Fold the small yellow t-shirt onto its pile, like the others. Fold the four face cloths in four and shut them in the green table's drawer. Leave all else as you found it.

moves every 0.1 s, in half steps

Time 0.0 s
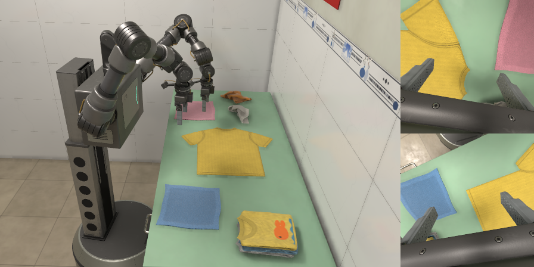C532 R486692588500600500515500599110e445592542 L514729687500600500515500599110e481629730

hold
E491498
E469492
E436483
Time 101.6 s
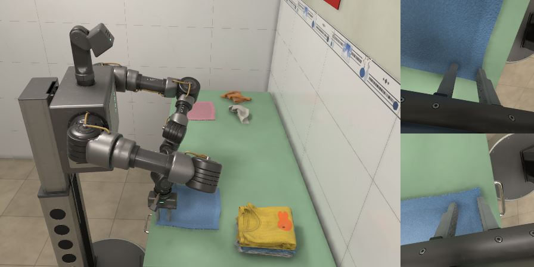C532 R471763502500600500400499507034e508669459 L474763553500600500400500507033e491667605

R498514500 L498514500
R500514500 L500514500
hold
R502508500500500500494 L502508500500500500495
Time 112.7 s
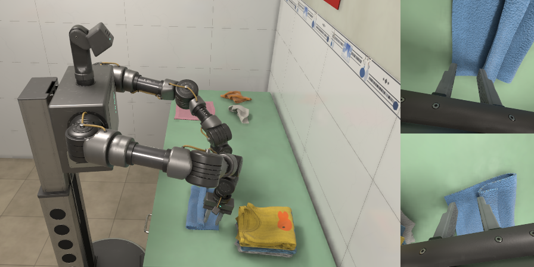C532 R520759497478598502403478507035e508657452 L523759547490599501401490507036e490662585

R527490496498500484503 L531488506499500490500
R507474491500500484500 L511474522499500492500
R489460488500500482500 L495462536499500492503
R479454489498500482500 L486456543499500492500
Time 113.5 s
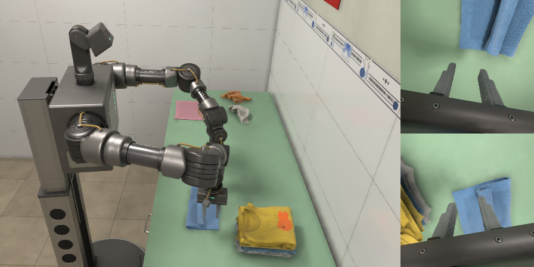C532 R518747493500600501400499507038e505648442 L523747559500600500400500507040e492651604

hold
hold
hold
hold
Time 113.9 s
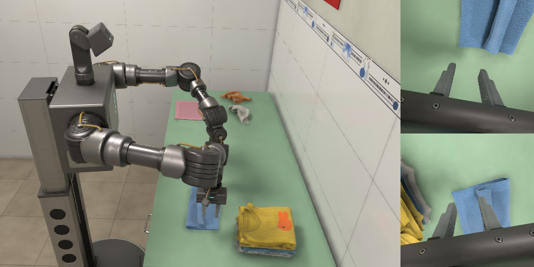C532 R517747493500600500400500507038e505648441 L523746559500600500400500507040e492650605

hold
R488510513500500500488 L482510483500500500487
R478520525500500500475 L466520465500500500473
R471526536e512516532 L456528452
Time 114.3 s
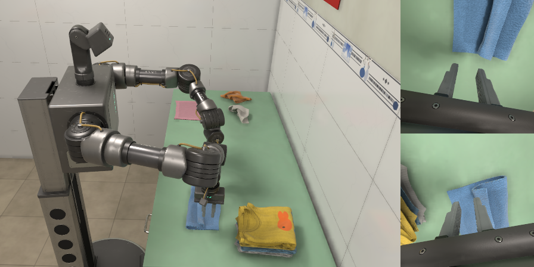C532 R515749496500600500400500507016e506649443 L519749555500600500400500507025e492652603

R471526536500500500477 L458526452500498500468
R469526536 L456526452
R469526534 L456526454500500500500
R477528523 L466528467
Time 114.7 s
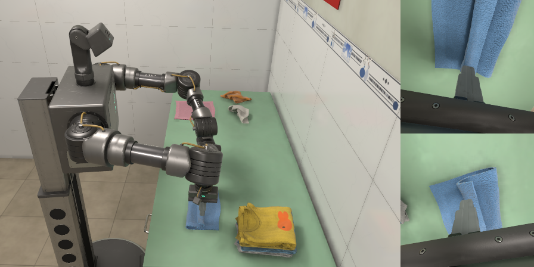C532 R509754502500600500400500507000e507653449 L511754546500600500400500507000e492656597

R482530512 L477530479
R488532502 L484534488
R490532503 L485532490
R494524503 L491524495
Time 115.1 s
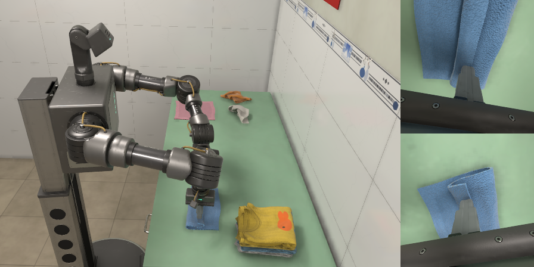C532 R507760503500600500400500507000e508658451 L508760543500600500400500507000e492661594

R496516501 L496516499
R500510500 L502510500
R502510500 L502510500
R510506499 L510506499
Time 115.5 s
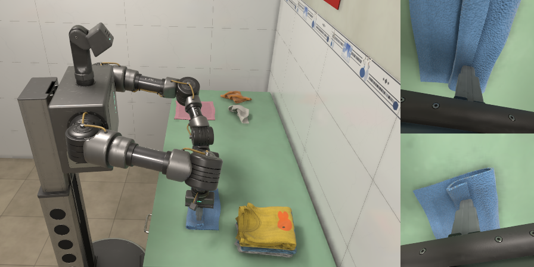C532 R507762503500600500400500507000e508660452 L508762543500600500400500507000e491663594

R518502498 L518502500
R524500499 L526500500
R526500500 L529500498
R528500500 L527500498
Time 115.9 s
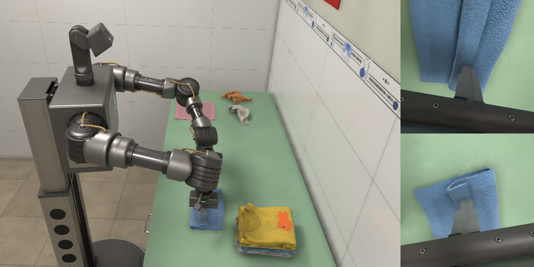C532 R511762503500600500400500507000e508660452 L512762543500600500400500507000e491663592

R526500500 L526500500
R526502500e501492504 L526500500
R526502500 L526502500
R526500500 L528502500
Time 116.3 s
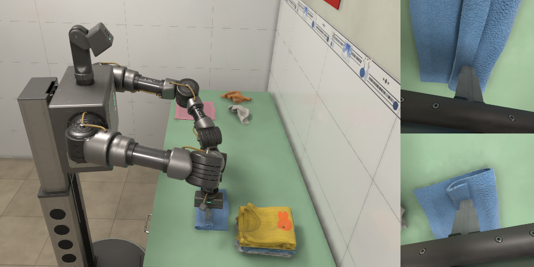C532 R516762503500600500400500507000e508659453 L517762543500600500400500507000e491663590

R529500498 L528502500
R529500498 L530500500
R528502500 L531500498
R528502500 L531502498
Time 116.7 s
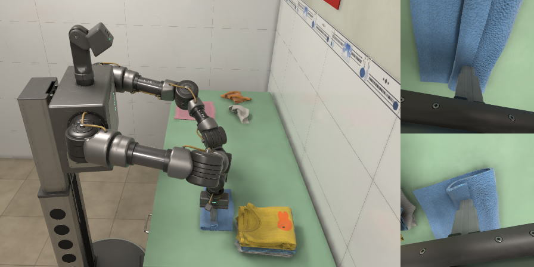C532 R522762503500600500400500507000e508659454 L523762543500600500400500507000e490663586

R528502500 L529502498
R529502498 L530502500
R527498498500500498512 L528498502500500498512
R512484489 L518484515
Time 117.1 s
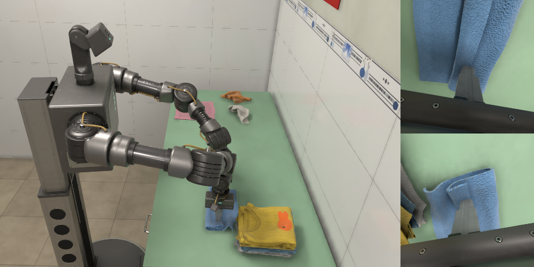C532 R527762503500600500400500507000e508659455 L528762543500600500400500507000e489664582

R497468481500500500524 L506468527500500500524
R485456476 L499454538
R481452475500500500518 L494452542500500500516
R481450475e493460465 L494450542
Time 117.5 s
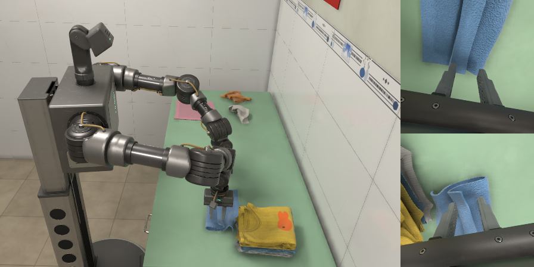C532 R524754498500600500400500507035e507654450 L528754550500600500400500507036e491658590

R481456475 L495456538
R488470482 L496470526
L498488512
hold
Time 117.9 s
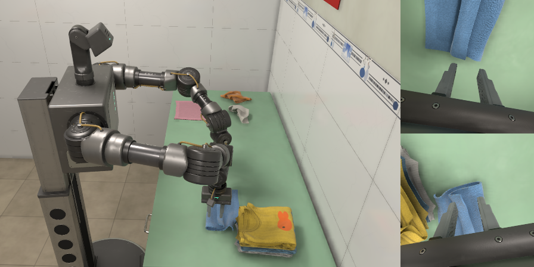C532 R522749495500600500400500507035e506649445 L528749554500600500400500507036e492653597

hold
hold
hold
R499508510500500498489 L496510485500500498488
R499518520501500496477 L494518473501500496476
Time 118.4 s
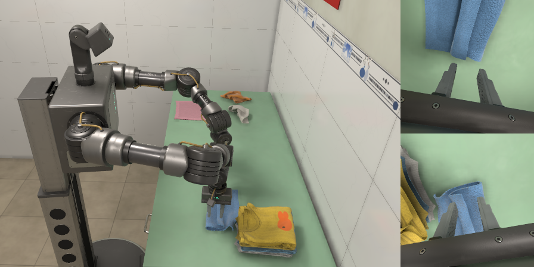C532 R522749496500600500400500507035e506649445 L528749553500600500400500507036e492653596

R500526526499500496500 L491526462499500496500
R502528527499500494471 L493526463499500494478
R502526529 L493528463
R500526526501500494500 L491526464501500494500
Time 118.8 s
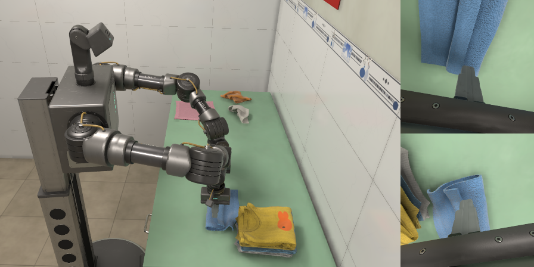C532 R523755501503600500400504507000e508653451 L526754546504600500400504507000e492657591

R500522516 L493524475
R499522506 L498520488
R500518500 L500518498
R500518500 L500520500
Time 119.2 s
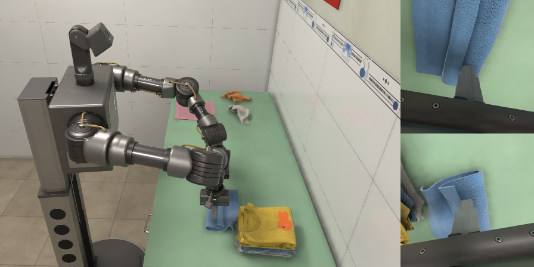C532 R523759503505600500400505507000e508657453 L525759543505600500400505507000e491660587

R500520502 L500520500
R500520500 L500518502
R500518500 L498518500
R500516500 L500518500
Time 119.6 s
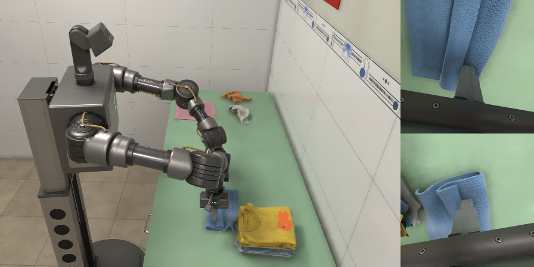C532 R523762503505600500400505507000e508659453 L525762543505600500400505507000e491663587

R500512500 L500512500
R496508499 L498506502
R486506500e500498500 L484506502
R472506500 L470506500
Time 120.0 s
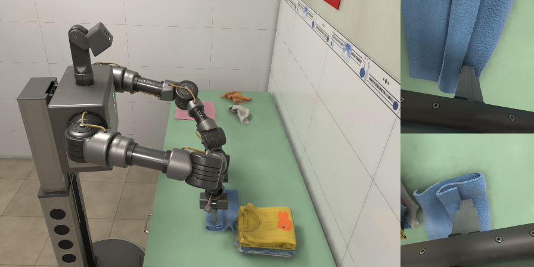C532 R522763503506600500400506507000e508660453 L525763543506600500400506507000e490664587

R460506501 L460504501
R456506500 L455504502
R454506498 L455504502
R458506498 L458504500
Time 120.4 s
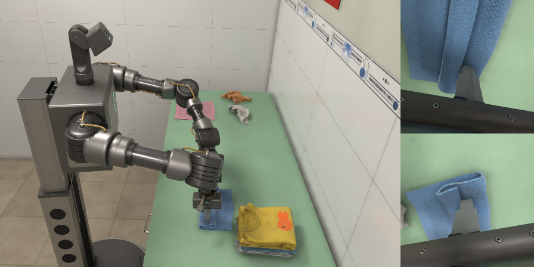C532 R515763503506600500400506507000e508660452 L517763543506600500400506507000e491663591

R456506498 L458504500
R458506498 L455504502
R456506498 L455504502
R458506498 L455504502
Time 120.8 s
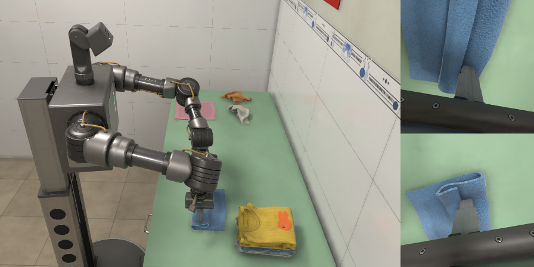C532 R508763503506600500400506507000e507661452 L509763543506600500400506507000e491663594

R456506498e501502504 L456504500
R460506499e501504506 L458504500
R472504498 L471504502
hold
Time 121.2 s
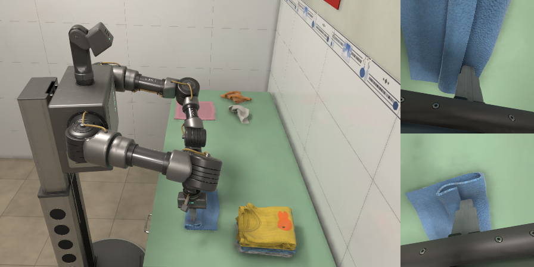C532 R501763503506600500400506507000e508661452 L503763543506600500400506507000e491664595

R494506499
hold
hold
R502504498500500502510 L504502501500500502510
R506504497500500502519 L508502499500500502519
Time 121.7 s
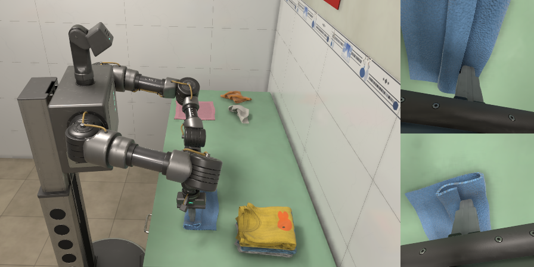C532 R500763503506600500400506507000e507662452 L502763543505600500400505507000e491664596

R510504497 L512502500
R514504498498500500522 L512504500500500500513
R514504498 L512504500
R514504498500500500510 L512504500500500500510
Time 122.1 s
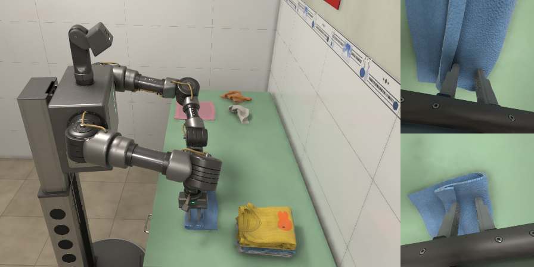C532 R502763503506600500400506507028e508661453 L504763543505600500400505507028e491664595

R514504498 L514502500
R515506496500500502510 L514504500500500500509
R515506496 L516502500
R514504498500500500511 L514504502500500500510
